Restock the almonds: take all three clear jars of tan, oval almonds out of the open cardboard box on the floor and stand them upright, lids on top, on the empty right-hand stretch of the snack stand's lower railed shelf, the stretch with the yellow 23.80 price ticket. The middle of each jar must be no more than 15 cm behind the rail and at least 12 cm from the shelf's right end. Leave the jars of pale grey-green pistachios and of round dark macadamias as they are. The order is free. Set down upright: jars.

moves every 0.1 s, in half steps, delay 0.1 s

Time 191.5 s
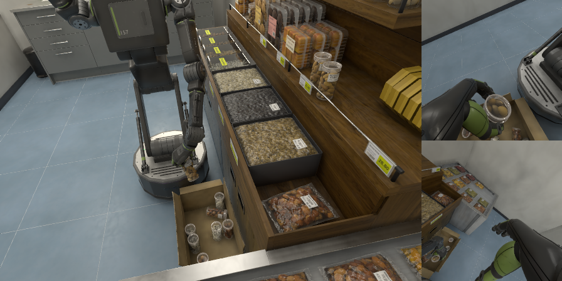C541 R426524469500600500518500402096t515488623i521606624m504606625r487607622l472604602e347495491 L450716460512595529594480527050t515487625i525421626m506425626r490457557l478458551e473624511

hold
hold
hold
hold
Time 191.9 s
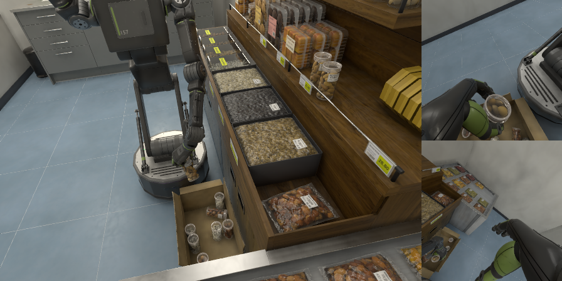C541 R426524469500600500518500402096t515488623i521606624m504606625r487607622l472604602e347495491 L450716460512595529594480527050t515487625i525421626m506425626r490457557l478458551e474624512

hold
hold
hold
hold
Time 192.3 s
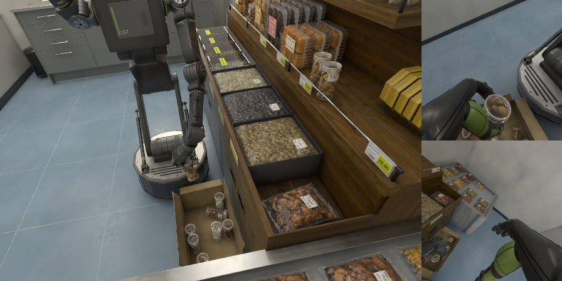C541 R426524469500600500518500402096t515488623i521606624m504606625r487607622l472604602e347495491 L450716460512595529594480527050t515487625i525421626m506425626r490457557l478458551e474624512

hold
hold
hold
hold
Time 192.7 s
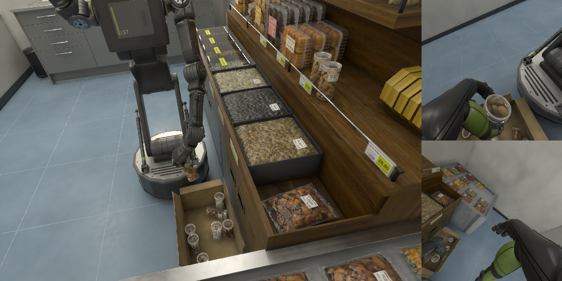C541 R426523469500600500518500402096t515488623i521606624m504606625r487607622l472604602e347495491 L450716460512595529594480527050t515487625i525421626m506425626r490457557l478458551e474624512

hold
hold
hold
hold
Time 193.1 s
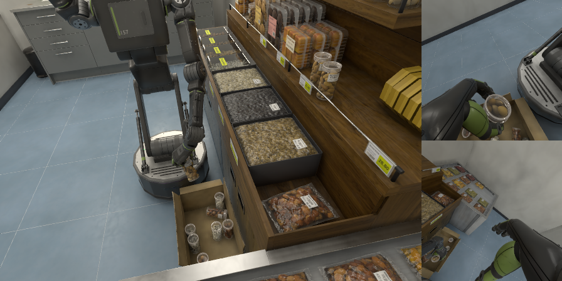C541 R426523469500600500518500402096t515488623i521606624m504606625r487607622l472604602e347495491 L450716460512595529594480527050t515487625i525421626m506425626r490457557l478458551e474624512

hold
hold
hold
hold
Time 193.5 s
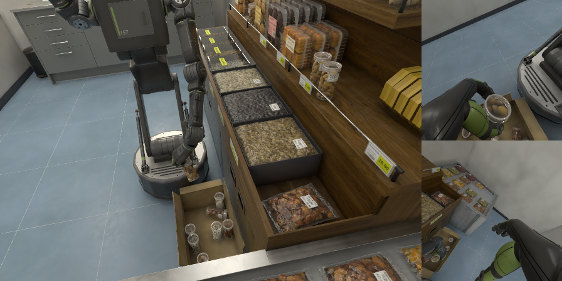C541 R426523469500600500518500402096t515488623i521606624m504606625r487607622l472604602e347495491 L450716460512595529594480527050t515487625i525421626m506425626r490457557l478458551e474624512

hold
hold
hold
hold
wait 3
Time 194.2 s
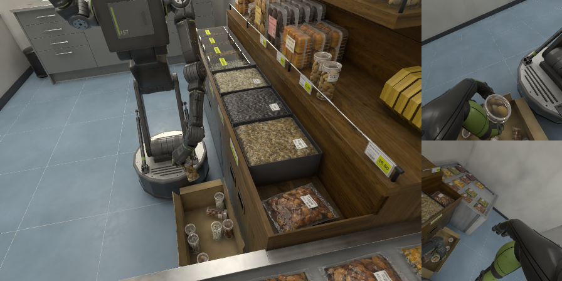C541 R426523469500600500518500402096t515488623i521606624m504606625r487607622l472604602e347495491 L450716460512595529594480527050t515487625i525421626m506425626r490457557l478458551e474624512

hold
hold
hold
hold
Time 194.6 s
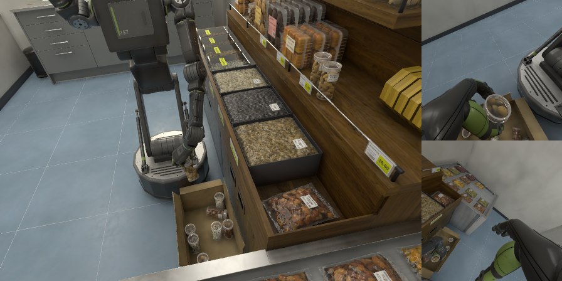C541 R426523469500600500518500402096t515488623i521606624m504606625r487607622l472604602e347495491 L450716460512595529594480527050t515487625i525421626m506425626r490457557l478458551e474624512

hold
hold
hold
hold
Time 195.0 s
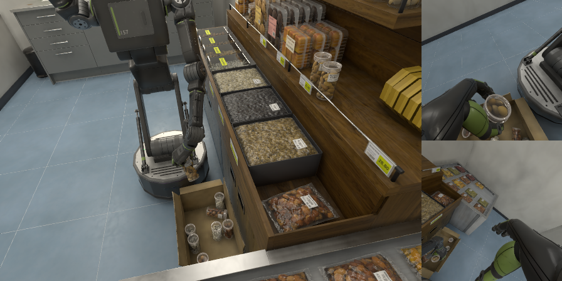C541 R426523469500600500518500402096t515488623i521606624m504606625r487607622l472604602e347495492 L450716460512595529594480527050t515487625i525421626m506425626r490457557l478458551e474624512

hold
hold
hold
hold
